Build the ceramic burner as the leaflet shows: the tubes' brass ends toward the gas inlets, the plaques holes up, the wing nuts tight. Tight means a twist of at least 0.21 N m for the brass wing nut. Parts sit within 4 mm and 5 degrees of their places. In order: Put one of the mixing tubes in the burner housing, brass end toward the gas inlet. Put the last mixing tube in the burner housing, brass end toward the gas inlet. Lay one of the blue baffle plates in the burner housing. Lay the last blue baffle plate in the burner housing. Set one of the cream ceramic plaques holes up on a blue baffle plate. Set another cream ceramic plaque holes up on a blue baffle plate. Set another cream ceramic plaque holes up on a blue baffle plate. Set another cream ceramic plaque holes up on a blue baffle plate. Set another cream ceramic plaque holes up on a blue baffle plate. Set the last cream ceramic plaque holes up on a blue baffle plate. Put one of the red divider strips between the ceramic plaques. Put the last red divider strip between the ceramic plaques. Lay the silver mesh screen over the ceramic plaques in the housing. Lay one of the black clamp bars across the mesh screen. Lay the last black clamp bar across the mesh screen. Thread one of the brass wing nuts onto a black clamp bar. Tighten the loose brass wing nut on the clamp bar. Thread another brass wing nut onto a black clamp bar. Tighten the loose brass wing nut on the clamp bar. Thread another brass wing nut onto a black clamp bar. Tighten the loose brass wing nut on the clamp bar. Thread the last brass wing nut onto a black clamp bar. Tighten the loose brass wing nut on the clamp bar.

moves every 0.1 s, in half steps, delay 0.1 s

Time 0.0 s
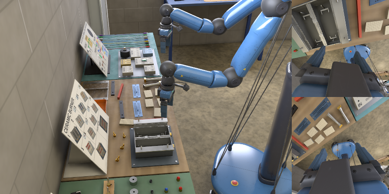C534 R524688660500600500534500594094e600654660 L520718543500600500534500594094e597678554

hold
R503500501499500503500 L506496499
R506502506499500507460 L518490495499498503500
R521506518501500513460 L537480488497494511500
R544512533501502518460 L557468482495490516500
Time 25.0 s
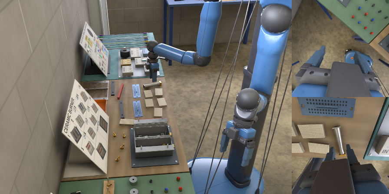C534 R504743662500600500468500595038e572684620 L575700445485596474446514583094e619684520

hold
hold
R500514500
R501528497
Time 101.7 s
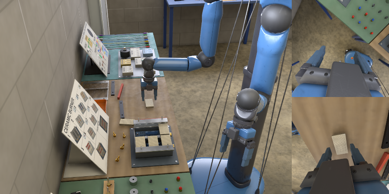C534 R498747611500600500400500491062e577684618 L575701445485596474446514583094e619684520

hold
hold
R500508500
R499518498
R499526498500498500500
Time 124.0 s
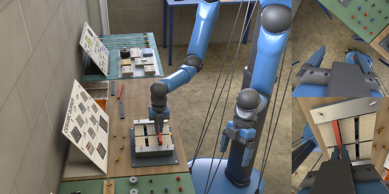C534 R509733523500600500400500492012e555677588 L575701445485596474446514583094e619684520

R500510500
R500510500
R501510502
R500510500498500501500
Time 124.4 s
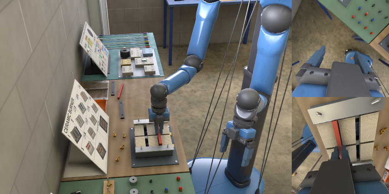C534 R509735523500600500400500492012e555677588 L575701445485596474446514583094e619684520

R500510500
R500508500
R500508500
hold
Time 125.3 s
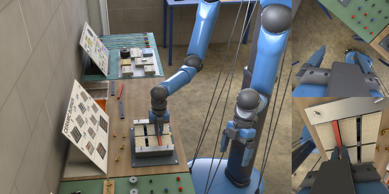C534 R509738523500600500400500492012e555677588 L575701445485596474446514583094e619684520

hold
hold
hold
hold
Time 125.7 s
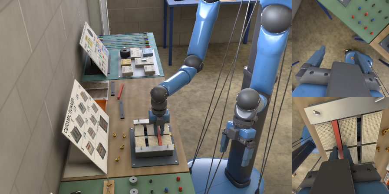C534 R509738523500600500400500492020e555677588 L575701445485596474446514583094e619684520

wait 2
R498484501500500500509
R497466506
R484452532500502500500
R470448565
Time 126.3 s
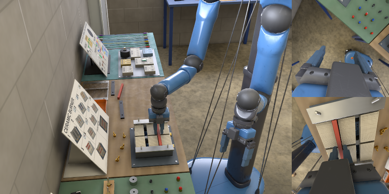C534 R508734523500600499400500492022e555677589 L575701445485596474446514583094e619684520

R458462592500502500500
R449484611502504499500
R447500619502506499500
R445506620
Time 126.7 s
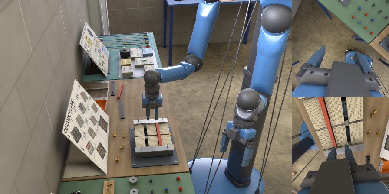C534 R500726542500600499400500494029e556680598 L575701445485596474446514583094e619684520

R444510618500504500500
R444510618502506499500
R445510620503506501500
R445510620
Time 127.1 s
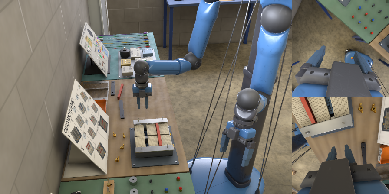C534 R488728568501600499400501498029e557682607 L575701445485596474446514583094e619684520

R444510618503504501500
R443510619
R443510619501504502500
R445510620500506500500
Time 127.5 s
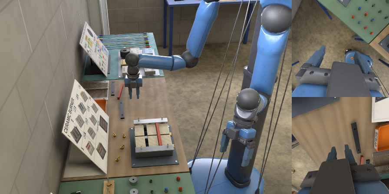C534 R476730594500600499400500501029e553681612 L575700445485596474446514583094e619684520

R445510620502506499500
R444512618503504501500
R444516618501504502500
R445524615501504502500
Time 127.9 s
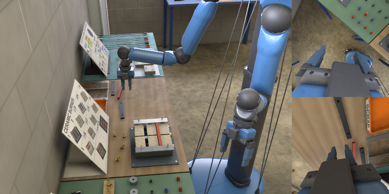C534 R464732621501600499400501505029e543678618 L575701445485596474446514583094e619684520

R452538602503504501500
R461550586503504501500
R476546552
R489536522
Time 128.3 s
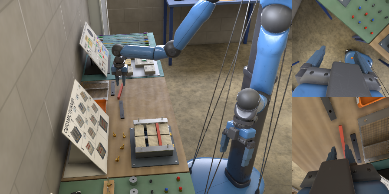C534 R453740643501600499400501508029e531672627 L575700445485596474446514583094e619684520

R497520506
hold
hold
hold
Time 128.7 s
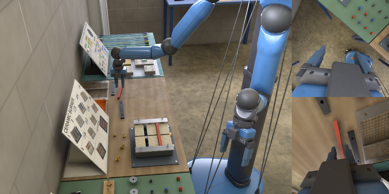C534 R452745646500600500400500508029e528670628 L575701445485596474446514583094e619684520

hold
R502510499
R502520499500502500500
R502526499
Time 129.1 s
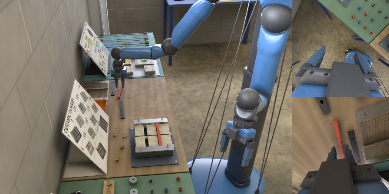C534 R452746646500600500400500508029e528670628 L575700445485596474446514583094e619684520

R500528500
R500522500
R500514500
hold
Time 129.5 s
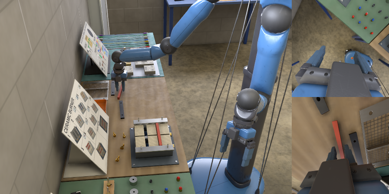C534 R452752646500600500400500509029e526669629 L575701445485596474446514583094e619684520

hold
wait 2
R500500500500500500471
hold
hold
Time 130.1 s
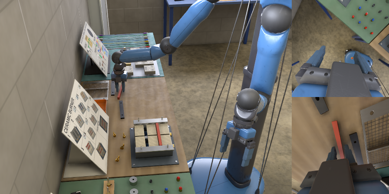C534 R452753646500600500400500509029e526669629 L575701445485596474446514583094e619684520

hold
hold
hold
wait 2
R500490500
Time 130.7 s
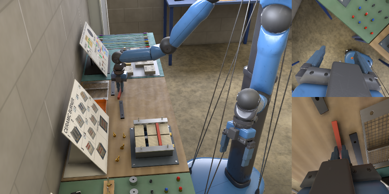C534 R452753646500600500400500509012e526669629 L575701445485596474446514583094e619684520

R500476500
R507458484
R518442454500498500500
R528442423500496500500
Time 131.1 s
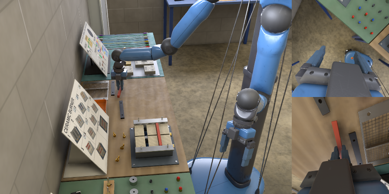C534 R453748644500600500400500509012e529671628 L575700445485596474446514583094e619684520

R536452395500496500500
R539462382499496498500
R540470379499494498500
R540474379
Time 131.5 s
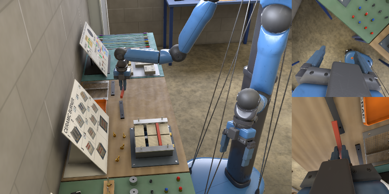C534 R460737623500600500400500506012e540677619 L575701445485596474446514583094e619684520

R542476378497496499500
R542474378497494499500
R542474378499494498500
R542474378500496500500
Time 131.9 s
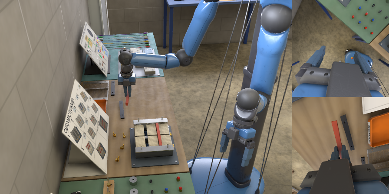C534 R469731597500600500400500502012e547679612 L575700445485596474446514583094e619684520

R543474375500496500500
R541474376499494498500
R539474377497494499500
R542474378497496499500
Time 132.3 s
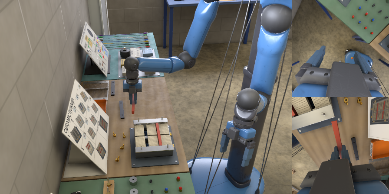C534 R478725569500600501400500499012e549679604 L575701445485596474446514583094e619684520

R542474378499496498500
R541480376500494500500
R543494375
R539518389497496499500
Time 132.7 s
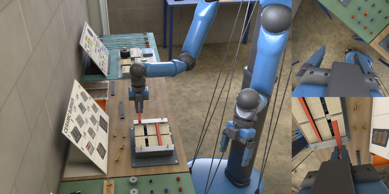C534 R487720543500600501400500495012e547676593 L575700445485596474446514583094e619684520

R530546410497496499500
R520556441498496501500
R509544472
R501526493
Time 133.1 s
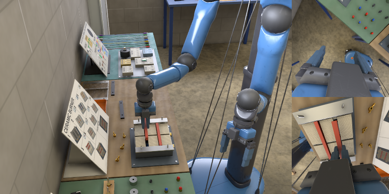C534 R493728523500600501400500492012e546672583 L575701445485596474446514583094e619684520

R500514500
hold
hold
hold
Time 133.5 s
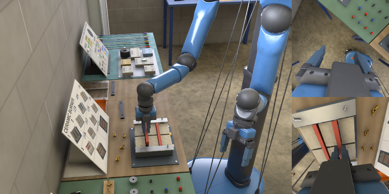C534 R494732522500600500400499492012e546672583 L575700445485596474446514583094e619684520

R500500500
R500500500
hold
hold
R500500500
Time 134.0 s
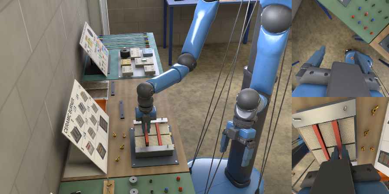C534 R494732522499600500400499492012e546672582 L575701445485596474446514583094e619684520

R500502500501500497500
R499506498
R499508498
R501508502
